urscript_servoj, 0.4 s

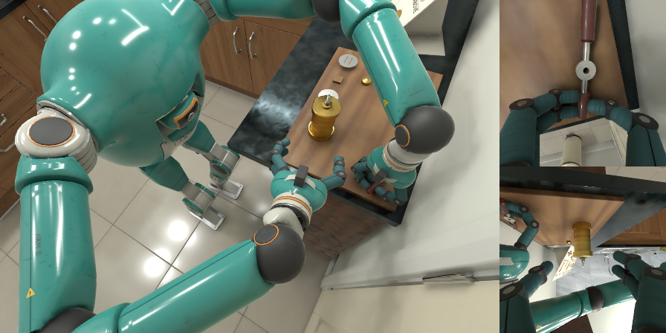R joints 101 68 -60 103 140 -52 -149, 491 0 960, -15 88 -45, -98 -18 -1, 88, tips 0 -53 146, 12 52 147, -12 52 147. L joints 129 37 -98 59 -69 80 25, 635 56 831, 0 0 -100, 93 -37 0, 8, tips 0 14 128, 12 -11 130, -12 -11 130. Torso joints 345. Base. Camera 552 -244 1407, -31 33 -89, 86 50 -11
servoj([1.7648, 1.1822, -1.0526, 1.7893, 2.4418, -0.9039, -2.5959]) # right
rq_move(76) # right
set_thumb([0.000, -0.053, 0.146]) # right
set_index([0.012, 0.052, 0.147]) # right
set_middle([-0.012, 0.052, 0.147]) # right
servoj([2.2493, 0.6402, -1.7157, 1.0370, -1.2059, 1.3904, 0.4414]) # left
rq_move(239) # left
set_thumb([0.000, 0.014, 0.128]) # left
set_index([0.012, -0.011, 0.130]) # left
set_middle([-0.012, -0.011, 0.130]) # left
set_torso([0.345])
set_base([0.000, 0.000, 0.0000])

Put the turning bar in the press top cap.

servoj([1.7649, 1.1830, -1.0526, 1.7907, 2.4416, -0.9032, -2.5953]) # right
servoj([2.2720, 0.6502, -1.7147, 1.0439, -1.1942, 1.4089, 0.5093]) # left
rq_move(255) # left
set_thumb([0.000, 0.004, 0.122]) # left
set_index([0.012, -0.002, 0.125]) # left
set_middle([-0.012, -0.003, 0.125]) # left
